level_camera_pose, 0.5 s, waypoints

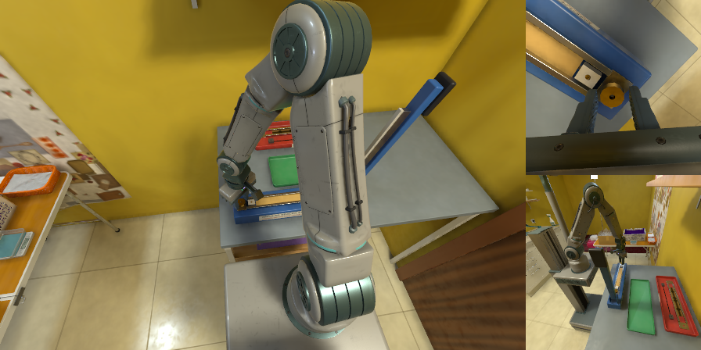R -74 669 377, 0 100 0, -65 0 -76, 36. Base. Head -8 54. Camera 760, 0 81 59, 100 0 0
R481667344500600500435500424036 B500500500 E500500

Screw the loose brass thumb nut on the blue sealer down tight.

R482667344500600500538500408036
